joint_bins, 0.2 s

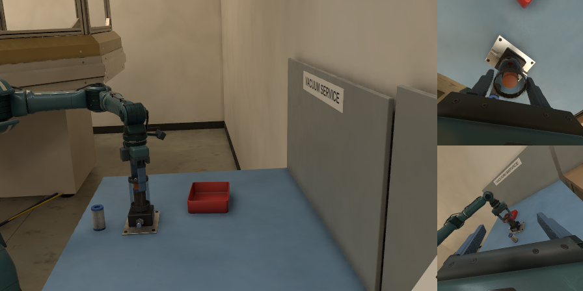R joints 11 17 -11 141 -124 62 11, 398 -41 284, 56 83 -8, 74 -54 -40, 110. L joints 89 55 -90 84 90 -89 -94, 516 344 132, -1 0 -100, 84 -54 0, 67. Torso joints 397. Base. Camera 1398 -575 596, -52 81 -27, 84 54 -3

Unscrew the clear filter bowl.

128 128 128 128 128 128 128 255 128 128 128 128 128 128 128 112 128 128 128 128
